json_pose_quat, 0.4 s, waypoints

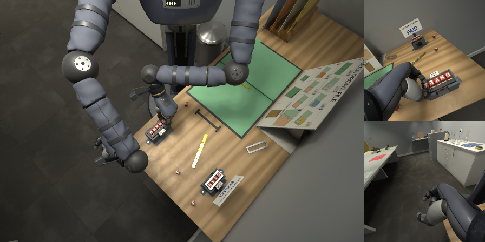R 565 -323 176, 19 -67 -72, -96 -28 0, 22, tips 15 21 124, 15 72 126, 6 44 74, -10 40 66, -21 39 60. L 409 -90 80, 16 -17 -97, -71 -71 1, 3, tips 16 -33 124, 16 -58 125, 7 -45 63, -10 -43 56, -22 -42 50. Base. Camera 755 -15 981, -36 1 -93, 3 100 -1
{"right": {"position": [0.565, -0.323, 0.176], "rotation": [0.224, 0.741, -0.558, 0.299], "gripper": 0.022, "thumb": [0.015, 0.021, 0.124], "index": [0.015, 0.072, 0.126], "middle": [0.006, 0.044, 0.074], "ring": [-0.010, 0.040, 0.066], "little": [-0.021, 0.039, 0.060]}, "left": {"position": [0.409, -0.090, 0.080], "rotation": [0.047, 0.918, -0.379, 0.107], "gripper": 0.003, "thumb": [0.016, -0.033, 0.124], "index": [0.016, -0.058, 0.125], "middle": [0.007, -0.045, 0.063], "ring": [-0.010, -0.043, 0.056], "little": [-0.022, -0.042, 0.050]}, "base": [0.000, 0.000, 0.000]}

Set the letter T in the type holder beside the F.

{"right": {"position": [0.565, -0.322, 0.176], "thumb": [0.016, 0.022, 0.124], "middle": [0.006, 0.044, 0.073], "ring": [-0.010, 0.040, 0.065], "little": [-0.021, 0.039, 0.059]}, "left": {"rotation": [0.045, 0.919, -0.379, 0.101], "gripper": 0.011, "thumb": [0.016, -0.027, 0.124], "index": [0.015, -0.063, 0.125], "ring": [-0.010, -0.044, 0.055], "little": [-0.021, -0.042, 0.050]}}
